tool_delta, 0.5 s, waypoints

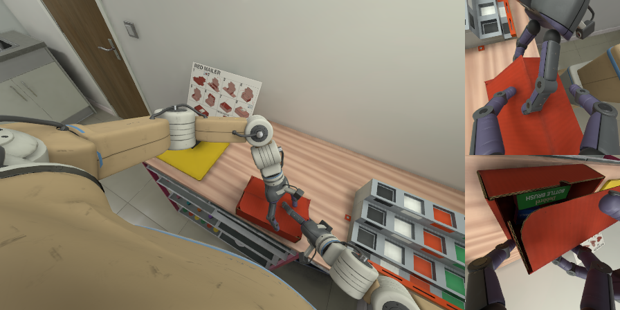R 216 591 205, -14 64 76, -81 -51 29, 90, tips 0 -53 146, 0 53 147. L 171 574 192, 36 84 -40, -69 -5 -72, 90, tips 0 54 146, 0 -53 147. Base. Head 31 53. Camera 1615, 0 80 60, 100 0 0

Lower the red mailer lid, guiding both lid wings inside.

R499497498500500500496t500502500i500497501 L500499505500500500499t500499500i500501501 B500500500
